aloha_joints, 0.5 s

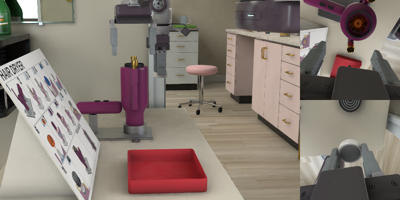R joints 10 33 35 105 2 6 -16, 367 -243 159, 0 1 -100, 8 -100 -1, 45. L joints -21 31 32 79 0 38 -61, 466 33 253, 0 0 -100, -99 -13 0, 94. Torso joints 827. Base. Camera 500 1253 361, -6 -98 -20, -100 7 0
[-0.366, 0.536, 0.558, 1.382, -0.002, 0.665, -1.072, 1.00, 0.175, 0.579, 0.619, 1.834, 0.033, 0.113, -0.288, 0.48, 0.827, 0.000, 0.000, 0.000]

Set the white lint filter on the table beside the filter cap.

[-0.367, 0.520, 0.570, 1.379, -0.002, 0.669, -2.125, 1.00, 0.261, 0.947, 0.574, 1.697, -0.026, -0.082, -0.051, 0.39, 0.823, 0.000, 0.000, 0.000]
